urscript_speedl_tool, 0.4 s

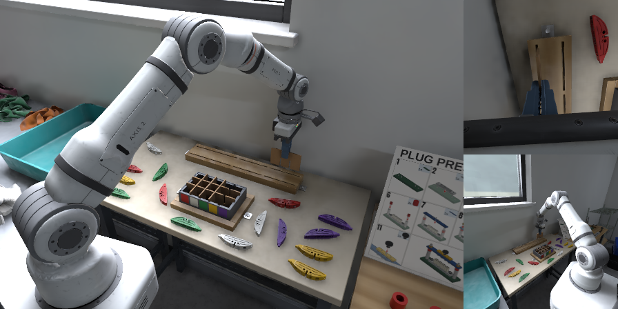R 166 590 861, 0 100 0, -48 1 -88, 2. Base. Camera 688, 0 57 82, 100 0 0

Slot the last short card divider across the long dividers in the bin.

speedl(in_tool([-0.060, 0.137, -0.117, 0.01, 0.01, 1.00]), a=5)
rq_move(255)
set_base([0.000, 0.000, 0.000])
